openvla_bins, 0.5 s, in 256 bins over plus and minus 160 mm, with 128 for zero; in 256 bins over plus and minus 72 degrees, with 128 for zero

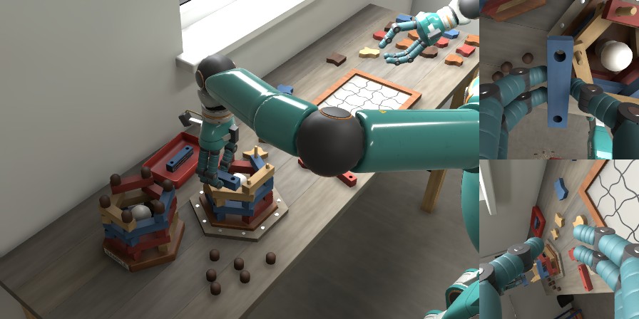R 389 -286 1458, -85 44 28, 51 62 59, 28, tips 0 -23 146, 12 22 147, -12 22 147. L -42 32 1126, -1 77 64, 50 -55 67, 14, tips 0 16 145, 12 -16 146, -12 -15 146. Base. Camera 924, 0 -76 -65

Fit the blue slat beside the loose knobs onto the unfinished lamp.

128 128 128 128 128 128 56 128 128 128 128 128 128 128 128 128 161 65 196 129 102 106 1 128 129 128 128 127 128 128 127 129 128 128 128
